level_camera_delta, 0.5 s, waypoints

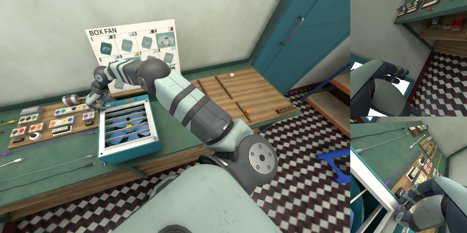R -373 492 360, 0 100 0, -95 0 -30, 13, tips 13 26 105, 20 52 106, 6 52 106, -8 35 49. L -524 471 -350, 0 100 0, 100 0 -4, 81, tips 13 10 103, 18 -89 104, 3 -89 105, -11 -90 102. Base. Head -37 57. Camera 639, 0 84 54, 100 0 0

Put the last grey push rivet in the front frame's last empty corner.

R556470502500507500513t499494500i499508500m500507500r500499506 L500500500500500500500 B500500500
